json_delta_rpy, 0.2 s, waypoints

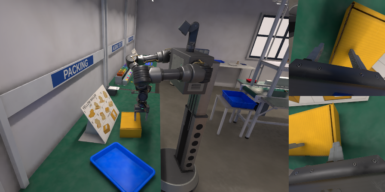R 417 -40 93, 36 16 -92, 2 -99 -17, 0. L 398 91 91, 2 0 -100, 100 -1 2, 75. Base. Camera 610 1115 774, -20 -89 -42, -98 18 8

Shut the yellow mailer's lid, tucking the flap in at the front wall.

{"right": {"position": {"x": -0.8, "y": -0.6, "z": 11.1}, "rotation": {"roll": -0.3, "pitch": 0.1, "yaw": 0.0}}, "left": {"position": {"x": -0.1, "y": -0.2, "z": -5.0}, "rotation": {"roll": 0.2, "pitch": 0.8, "yaw": 0.0}}, "base": {"forward": 0.1, "left": 0.0, "turn_left": 0.0}}
